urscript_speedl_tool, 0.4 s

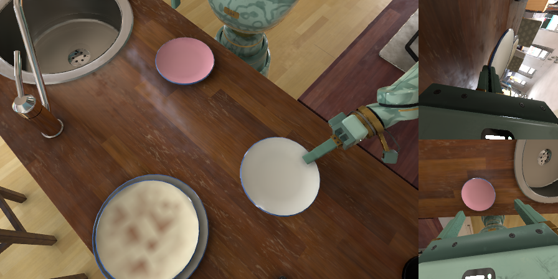R -104 391 513, 0 100 0, -84 0 53, 110. L 251 556 199, -75 52 -41, -46 -85 -24, 3. Camera 622, 4 92 40, 100 -4 0

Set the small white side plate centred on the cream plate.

speedl(in_tool([0.000, 0.000, 0.000, 0.00, 0.00, 0.00]), a=5) # right
rq_move(0) # right
speedl(in_tool([-0.030, 0.112, 0.176, 0.03, 0.14, -0.02]), a=5) # left
rq_move(255) # left
